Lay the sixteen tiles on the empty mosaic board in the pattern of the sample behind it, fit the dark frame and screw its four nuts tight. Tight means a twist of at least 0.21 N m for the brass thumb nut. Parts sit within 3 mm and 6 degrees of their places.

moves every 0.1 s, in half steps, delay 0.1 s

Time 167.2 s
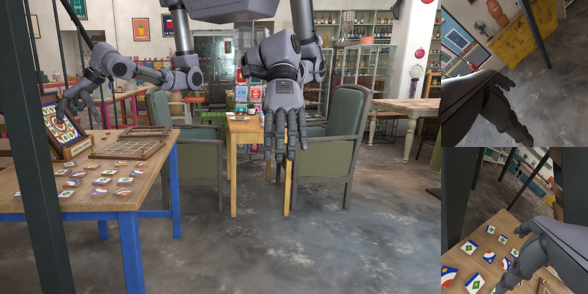C516 R384539477500600500401500489096t515488623i526605624m505606625r489540569l473537564e467510532 L525539390500600500515500599096t515512623i526395624m505394625r484394622l460398603e569500485

R500502500t500503501i500497501m500497500l500501497
R500506500t500507501i499493501m500493500
R499518496t500510501i499490501m500490500
R496538486t500511501i499490500m500489500
R492562469500502500500t500510500i499490500m500489500
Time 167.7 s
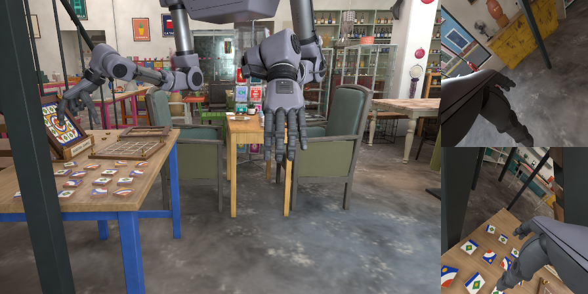C516 R383541476500600500401500489086t515496624i525596626m505598625r489540566l473537560e467510532 L525539391500600500515500599096t515512623i526395624m505394625r484394622l460398603e569500485

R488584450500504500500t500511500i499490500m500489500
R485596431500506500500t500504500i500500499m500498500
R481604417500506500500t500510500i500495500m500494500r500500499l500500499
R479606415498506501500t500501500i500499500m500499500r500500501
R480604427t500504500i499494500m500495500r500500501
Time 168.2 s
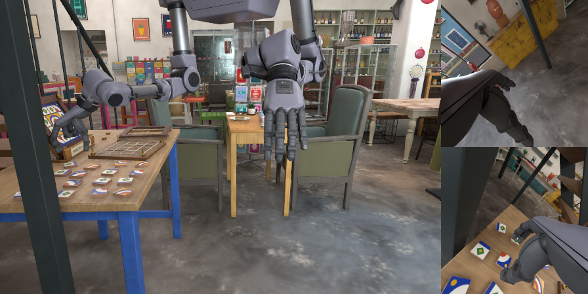C516 R379565460501600501400501493063t515509625i524587625m505587625r489540566l473537559e462510516 L525539390500600500515500599096t515512623i526395624m505394625r484394622l460398603e569500485

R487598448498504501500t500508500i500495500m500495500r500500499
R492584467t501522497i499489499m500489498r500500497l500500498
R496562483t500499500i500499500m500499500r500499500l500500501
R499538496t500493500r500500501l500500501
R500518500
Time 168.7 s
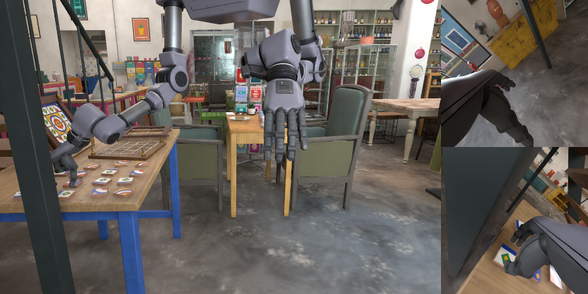C516 R377586450500600500400501495045t516520624i523579625m505580625r489540565l473537559e455509506 L525539390500600500515500599096t515512623i526395624m505394625r484394622l460398603e569500485

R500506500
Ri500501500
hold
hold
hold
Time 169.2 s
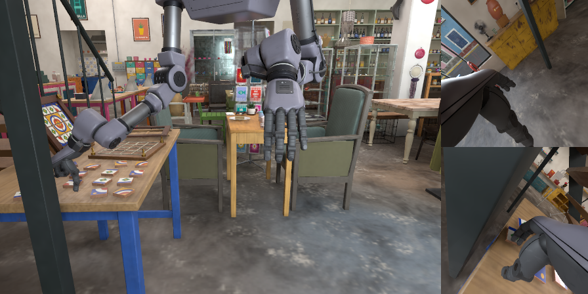C516 R377587450500600500400500495057t515511624i524583625m505583625r489540566l473537560e454509506 L525539391500600500515500599096t515512623i526395624m505394625r484394622l460398603e569500485

R502492511500498500500
R505486526500494500500
R506484549500488500500
R503484563500484500500
R490488564500480500500
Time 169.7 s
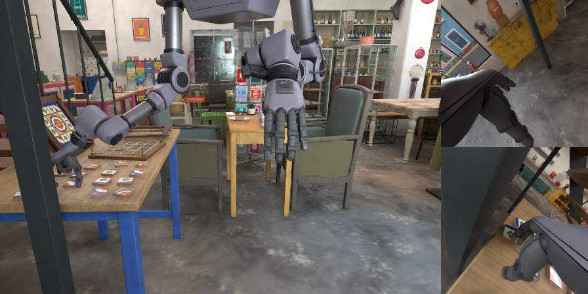C516 R378584457500600500401500490057t515511624i524583625m505583625r489540566l473537560e458511516 L525539390500600500515500599096t515512623i526395624m505394625r484394622l460398603e569500485

R472496552500478500500
R442500522501476502500
R416500489501474502500
R391498455500476500500
R382498439500478500500
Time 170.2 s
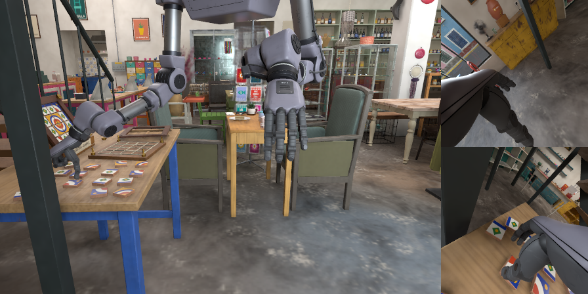C516 R365584463500600500405500469057t515511624i524583625m505583625r489540566l473537560e444510519 L525539391500600500515500599096t515512623i526395624m505394625r484394622l460398603e569500485

R398506441500484500500
R426516453500488500500
R461520473
R485514488
R500508500
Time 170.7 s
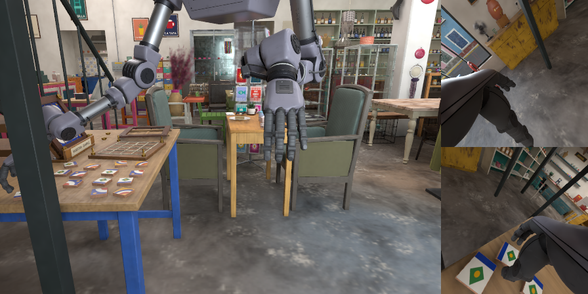C516 R345586451500600500409500458057t515511624i524583625m505583625r489540566l473537560e426503503 L525539390500600500515500599096t515512623i526395624m505394625r484394622l460398603e569500485

hold
hold
hold
hold
R498508501
R497516502
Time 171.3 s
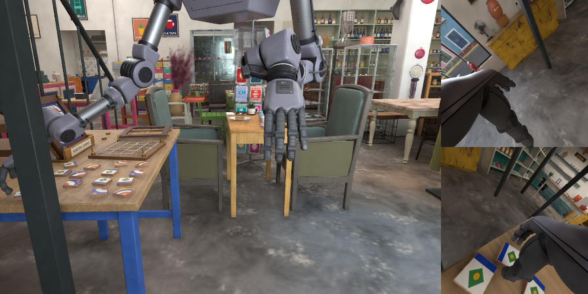C516 R345587451500600500409500459057t515511624i524583625m505583625r489540566l473537560e426503503 L525539391500600500515500599096t515512623i526395624m505394625r484394622l460398603e569500485

R497520502
R497518499
R500516500
R502510499
hold
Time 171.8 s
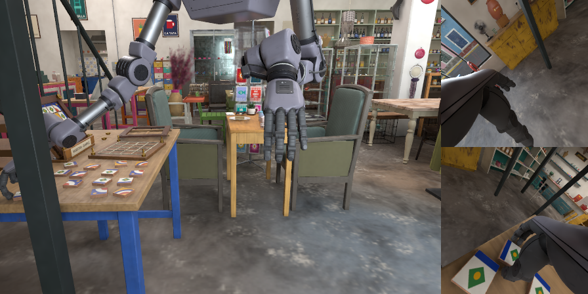C516 R344591452500600500409500459057t515511624i524583625m505583625r489540566l473537560e424501500 L525539390500600500515500599096t515512623i526395624m505394625r484394622l460398603e569500485

hold
R503504501
R503506501
hold
R503508501t500501500
Rm500502500
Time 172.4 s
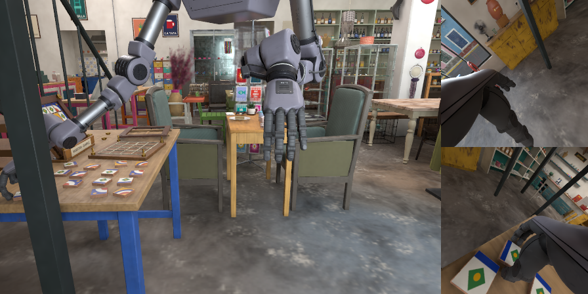C516 R344591451500600500409500459057t515509624i524582625m505581625r489540566l473537560e423501499 L525539391500600500515500599096t515512623i526395624m505394625r484394622l460398603e569500485

Rt500502500
Rt500503500m500503501
Ri500502500
Rt500504500
Ri500503500
Ri500499500m500500501
R504504502t500507500i499494500m500495500
R504498502t500510500i499490500m500492500
R504498502t500511500i499488500m500488500
Rt500510500i500495500m500494500
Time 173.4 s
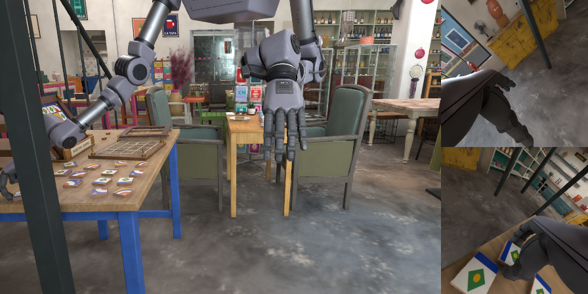C516 R344591451500600500409500459046t515515624i523576625m505577625r489540566l473537560e424501500 L525539390500600500515500599096t515512623i526395624m505394625r484394622l460398603e569501485

Rt501501500i500499500m500500499
Rt501508499i500498499m500499499r500500499l500500499
Rt502513498i500494499m500495498r500500497l500500497
R501498502t501515498i499493499m500494499
R503492512t501515498i499491499m500492499r500500497
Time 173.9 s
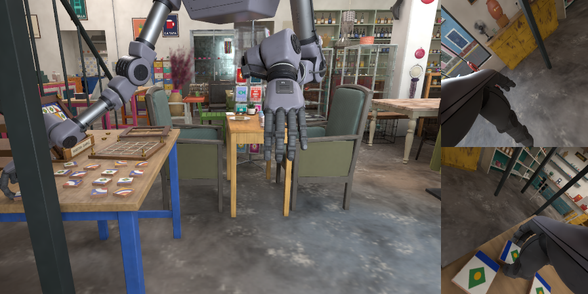C516 R344591451500600500409500459044t515517624i523576625m505576625r489540564l473537558e424501500 L525539390500600500515500599096t515512623i526395624m505394625r484394622l460398603e569500485

R509484528500504500500r500500497l500500498
R518472555500508500500m500492498l500500498
R528460582500512500500t501515497r500500497l500500498
R537460605500516500500r500501497l500500498
R543466618500518500500
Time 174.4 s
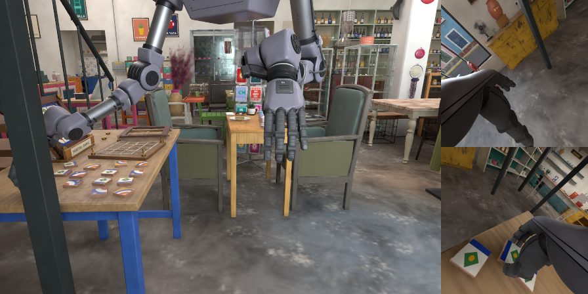C516 R349584464500600500406500465043t515517624i523575626m505575625r489540560l473537555e435508521 L525539390500600500515500599096t515512623i526395624m505394625r484394622l460398603e569500485

R542482621500518500500r500501497l500501498
R543494623500520500500
R542500624500520500500
R542500624502520499500r500501499l500501499
R543500625502520499500
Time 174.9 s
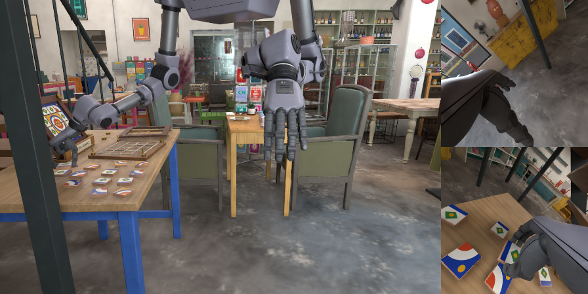C516 R360581496499600500402499481043t515517624i523575625m505575625r488542556l473538552e445505552 L525539390500600500515500599096t515512623i526395624m505394625r484394622l460398603e569500485

R542500621500518500500
R543502623500518500500r500501500l500501499
R542502621499518498500
R542500624500520500500
R541500622500518500500
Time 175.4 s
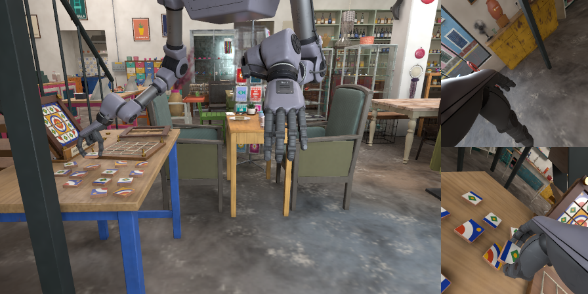C516 R371581527500600500400500498043t515517624i523575625m505575625r488543556l472540551e450491577 L525539391500600500515500599096t515512623i526395624m505394625r484394622l460398603e569500485

R541502619500518500500
R538502607500516500500
R528506582500514500500
R521510556500510500500
R511512531
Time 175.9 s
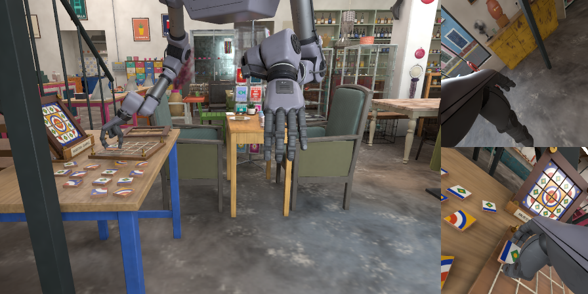C516 R380582554500600500401500512043t515517624i523575625m505575625r488543556l472540551e451479589 L525539391500600500515500599096t515512623i526395624m505394625r484394622l460398603e569500485

R504510514502502499500
R499506503
hold
hold
hold
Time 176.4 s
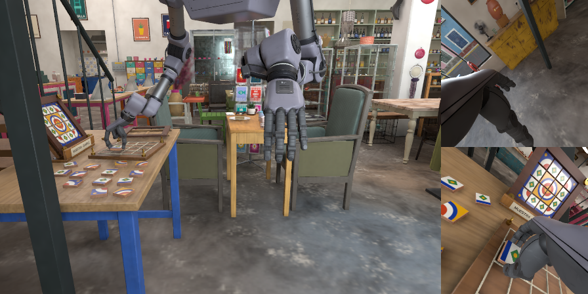C516 R380583557500600501401500514043t515517624i523575625m505575625r488543556l472540551e452479589 L525539391500600500515500599096t515512623i526395624m505394625r484394622l460398603e569500485

hold
R497512499t501508499i500496499m500497499
R494522499498502501500t499500500i500499500m500499500
R496520498t500499500i500501500m500501500
R497510499i500501500
Rt501500500i500501500m500501500
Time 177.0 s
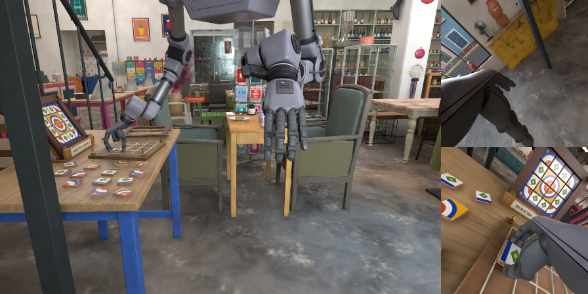C516 R380587556499600500401500515046t514514624i523576626m505575625r488543556l472540551e452482586 L525539391500600500515500599096t515512623i526395624m505394625r484394622l460398603e569500485

R500500500t500499500i500502500m500502500
R501494497t500496500i500505500m500507501
R499488491t500494500i501507500m500509500r500498504l500499504
R493482471t501497500m500506500r500497507l501498505
R486482450502498499500m500502500l501498506
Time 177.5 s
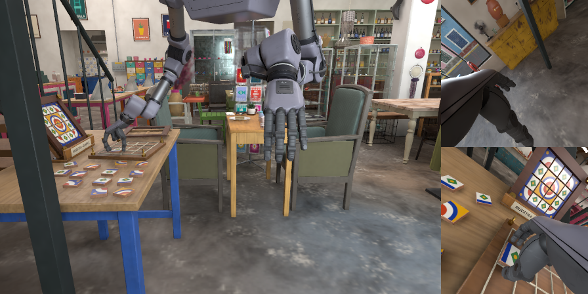C516 R379584554500600500401500515059t515509624i524582626m505583625r488541559l473539554e452482587 L525539391500600500515500599096t515512623i526395624m505394625r484394622l460398603e569500485

R478488421500496500500r500499506l500499504
R474496400500496500500t500501500l500500503
R472502386500496500500l500500502
R470508383500496500500r500500501
R474516397500496500500r500500501
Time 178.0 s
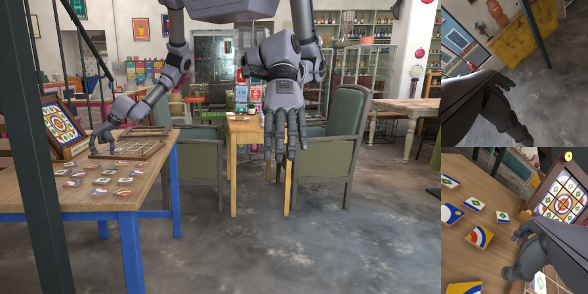C516 R373584529500600500401500511058t515510624i524583625m505583625r489540565l473538559e452495572 L525539390500600500515500599096t515512623i526395624m505394625r484394622l460398603e569500485

R478524416500496500500
R485522445
R492516469
R498508489
hold
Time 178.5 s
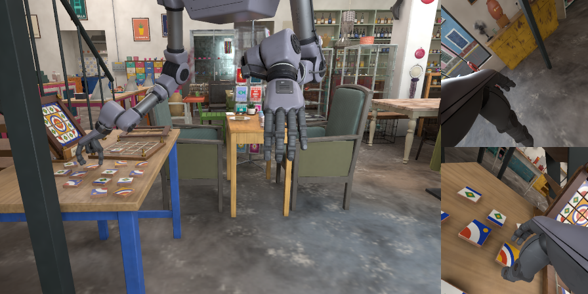C516 R369588516500600500400500509058t515510624i524583625m505583625r489540566l473538559e451503558 L525539390500600500515500599096t515512623i526395624m505394625r484394622l460398603e569500485

hold
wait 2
R500510500t500504500i500497500m500496500
R500520500t500507500i499493500m500493500
R500516500t500510500i499490500m500490500
R500506500t500511500i499489500m500490500
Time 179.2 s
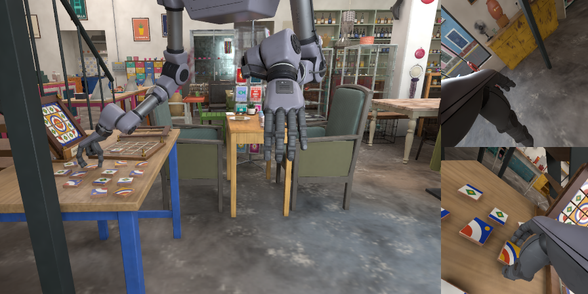C516 R369591516500600500400500510046t515516624i523577626m505577626r489540566l473538559e451503557 L525539390500600500515500599096t515512623i526395624m505394625r484394622l460398603e569500485

Rt500503500i500499500m500499500
Rt501509498i500498499m500498498r500500497l500500498
R501502502t501515497i500496498m500496497
R499500503t501514498i500495499m500494498r500500497l500500497
R503492512500508500500t501514498i499492499m500491498r500500497
R511484527500520500500r500500497l500500498
